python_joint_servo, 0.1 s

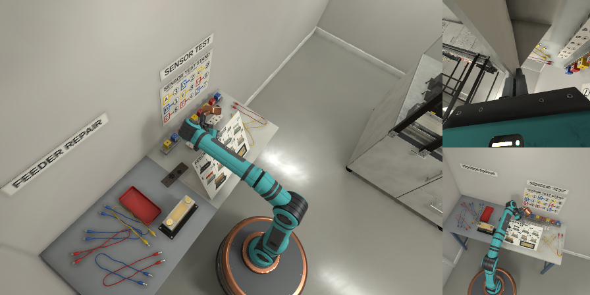R joints -4 5 84 -49 110 67, 646 -123 258, -29 -73 -62, 86 8 -50, 3. Camera 302 538 1339, 22 -48 -85, -77 -62 15
arm.servo_j([-0.061, 0.093, 1.466, -0.854, 1.919, 1.164])
arm.gripper.move(0.003)

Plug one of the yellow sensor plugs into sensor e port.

arm.servo_j([-0.060, 0.091, 1.455, -0.851, 1.923, 1.155])
arm.gripper.move(0.000)
